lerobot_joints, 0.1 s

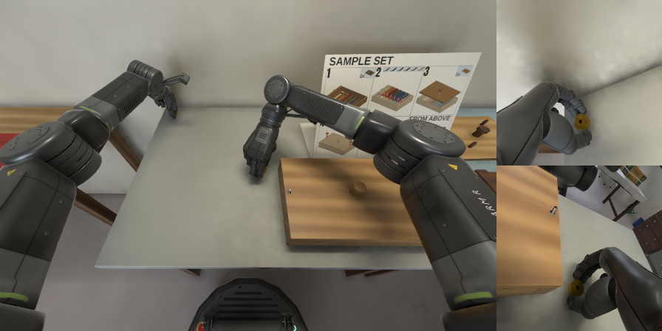R joints 91 17 -85 66 118 -95 -100, 494 -43 16, 0 0 -100, -86 50 0, 28, tips 15 26 124, 23 70 125, 6 68 125, -10 40 66, -21 39 59. L joints 91 24 -78 37 59 -56 34, 771 299 16, 0 0 -100, -97 -25 0, 29, tips 15 -25 124, 23 -67 126, 6 -69 125, -10 -41 66, -21 -40 60. Torso joints 179. Base. Head 0 43. Camera 161 1 471, 60 0 -80, 0 -100 0
{"right_j1.pos": 90.9, "right_j2.pos": 16.8, "right_j3.pos": -84.9, "right_j4.pos": 65.8, "right_j5.pos": 117.8, "right_j6.pos": -95.4, "right_j7.pos": -99.7, "right_grip.pos": 29, "right_thumb_x.pos": 15.2, "right_thumb_y.pos": 25.8, "right_thumb_z.pos": 124.4, "right_index_x.pos": 23.2, "right_index_y.pos": 69.6, "right_index_z.pos": 124.9, "right_middle_x.pos": 6.3, "right_middle_y.pos": 67.8, "right_middle_z.pos": 125.4, "right_ring_x.pos": -9.9, "right_ring_y.pos": 40.2, "right_ring_z.pos": 66.4, "right_little_x.pos": -20.9, "right_little_y.pos": 38.9, "right_little_z.pos": 59.3, "left_j1.pos": 90.8, "left_j2.pos": 23.5, "left_j3.pos": -78.3, "left_j4.pos": 37.4, "left_j5.pos": 58.7, "left_j6.pos": -56.1, "left_j7.pos": 34.2, "left_grip.pos": 30, "left_thumb_x.pos": 15.3, "left_thumb_y.pos": -24.5, "left_thumb_z.pos": 124.2, "left_index_x.pos": 23.5, "left_index_y.pos": -67.4, "left_index_z.pos": 125.6, "left_middle_x.pos": 6.2, "left_middle_y.pos": -69.1, "left_middle_z.pos": 125.0, "left_ring_x.pos": -10.0, "left_ring_y.pos": -40.6, "left_ring_z.pos": 66.1, "left_little_x.pos": -21.0, "left_little_y.pos": -39.6, "left_little_z.pos": 59.8, "t1.pos": 178.8, "forward.pos": 0.0, "left.pos": 0.0, "turn_left.pos": 0.0, "pan.pos": -0.1, "tilt.pos": 43.1}

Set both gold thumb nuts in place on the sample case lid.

{"right_j1.pos": 90.9, "right_j2.pos": 16.8, "right_j3.pos": -84.9, "right_j4.pos": 65.8, "right_j5.pos": 117.8, "right_j6.pos": -95.5, "right_j7.pos": -99.7, "right_grip.pos": 21, "right_thumb_x.pos": 15.2, "right_thumb_y.pos": 29.8, "right_thumb_z.pos": 124.4, "right_index_x.pos": 23.2, "right_index_y.pos": 66.0, "right_index_z.pos": 124.9, "right_middle_x.pos": 6.3, "right_middle_y.pos": 62.6, "right_middle_z.pos": 125.4, "right_ring_x.pos": -9.9, "right_ring_y.pos": 40.2, "right_ring_z.pos": 66.5, "right_little_x.pos": -20.5, "right_little_y.pos": 38.9, "right_little_z.pos": 59.6, "left_j1.pos": 90.8, "left_j2.pos": 23.5, "left_j3.pos": -78.3, "left_j4.pos": 37.4, "left_j5.pos": 58.6, "left_j6.pos": -56.1, "left_j7.pos": 34.3, "left_grip.pos": 22, "left_thumb_x.pos": 15.2, "left_thumb_y.pos": -28.1, "left_thumb_z.pos": 124.2, "left_index_x.pos": 23.5, "left_index_y.pos": -61.4, "left_index_z.pos": 125.6, "left_middle_x.pos": 6.3, "left_middle_y.pos": -65.0, "left_middle_z.pos": 125.0, "left_ring_x.pos": -10.1, "left_ring_y.pos": -40.8, "left_ring_z.pos": 66.1, "left_little_x.pos": -20.7, "left_little_y.pos": -39.5, "left_little_z.pos": 59.9, "t1.pos": 178.8, "forward.pos": -0.1, "left.pos": -0.1, "turn_left.pos": 0.0, "pan.pos": -0.2, "tilt.pos": 43.1}
